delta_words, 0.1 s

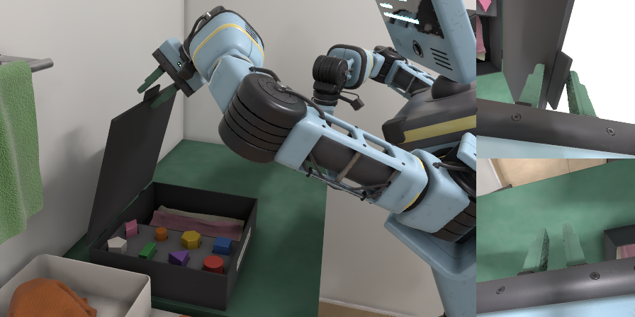R 249 415 1075, 0 100 0, -22 -1 -98, 20. L -173 243 868, -70 69 15, -68 -72 15, 31. Base. Camera 629, 2 40 92, 100 -6 0

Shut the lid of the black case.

R right 0 L right 21 down 4 near 5 tipright 1 B500500500
